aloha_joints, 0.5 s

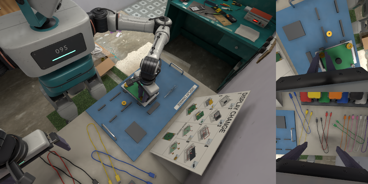R joints 110 47 -87 95 106 -106 51, 460 -241 1059, 0 0 -100, 0 -100 0, 128. L joints 89 50 -84 110 92 -96 -35, 431 219 924, 0 0 -100, -100 8 0, 23. Torso joints 328. Base. Camera 661 -81 1598, -35 39 -85, 65 76 8
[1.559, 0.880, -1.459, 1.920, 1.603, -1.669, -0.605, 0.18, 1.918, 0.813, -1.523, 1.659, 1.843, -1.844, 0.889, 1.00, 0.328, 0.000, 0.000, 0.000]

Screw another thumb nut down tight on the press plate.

[1.551, 0.878, -1.449, 1.919, 1.598, -1.675, -1.791, 0.12, 1.919, 0.813, -1.523, 1.659, 1.843, -1.844, 0.890, 1.00, 0.328, 0.000, 0.000, 0.000]
